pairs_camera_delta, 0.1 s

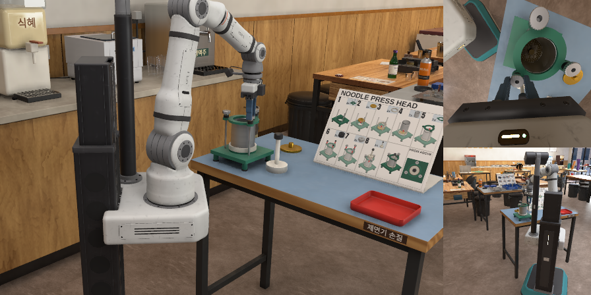R 103 -114 1796, -2 95 32, 33 -29 90, 29. Base. Camera 656, 3 -95 -32

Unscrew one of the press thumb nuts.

position x=-1 y=-1 z=+1 rotation rx=+0.5 ry=-30.0 rz=-9.6 grip=-28 | base forward=+0 left=+0 turn_left=+0.0
